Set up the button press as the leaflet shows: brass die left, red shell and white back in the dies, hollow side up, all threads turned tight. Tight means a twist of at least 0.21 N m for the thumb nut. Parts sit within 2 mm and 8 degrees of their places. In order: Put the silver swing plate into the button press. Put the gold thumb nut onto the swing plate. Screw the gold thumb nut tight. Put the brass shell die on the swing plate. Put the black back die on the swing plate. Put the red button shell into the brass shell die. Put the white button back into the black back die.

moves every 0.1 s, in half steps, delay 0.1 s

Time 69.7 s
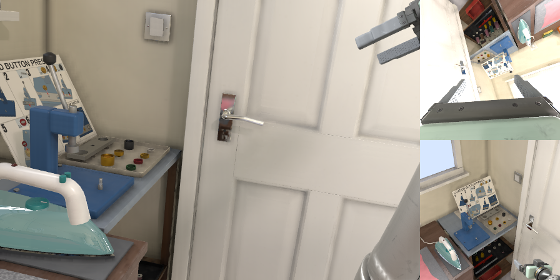C516 R572508445430555545435478427110e569501344

hold
R500502500
Re501490496
Re501478493
Re499472492
R500500500e499472492
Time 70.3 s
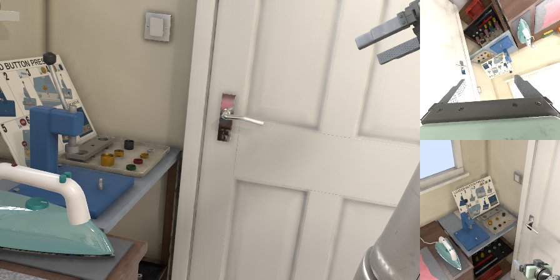C516 R572508445430555545435478427110e569498343

Re499476494
R500500500e500482497
Re500492497
hold
hold
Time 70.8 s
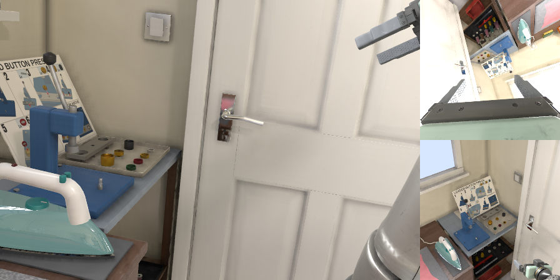C516 R572508445430555545435478427110e569493341

R482506501501500498500e489500494
R459512500505498497500e481502485
R438518501513492490500e478506473
R425524501521488483497e480510464
R413528503534480471500e482514458
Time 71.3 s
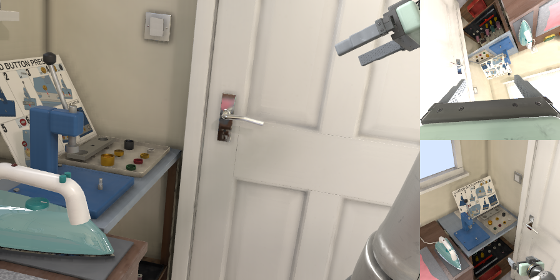C516 R562511446431556546438487423108e566493338

R411530503547472461500e482516458
R412530504551466456500e482516462
R417528505550466453497e491514467
R418528504550464450500e499512469
R419528502547464448500e496510476
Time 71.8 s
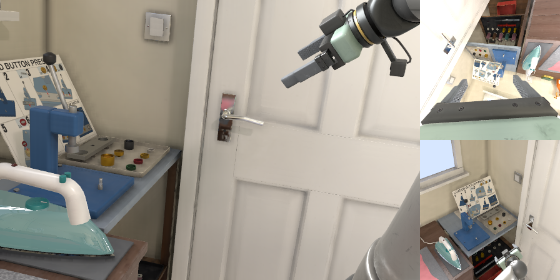C516 R538520447440560553468544416104e562497327

R418528504545462447500e490508484
R418528504545462447500e490504490
R418528504542462447500e491502495
R416528502539460444497e489498504
R416530502536460445500e492494514
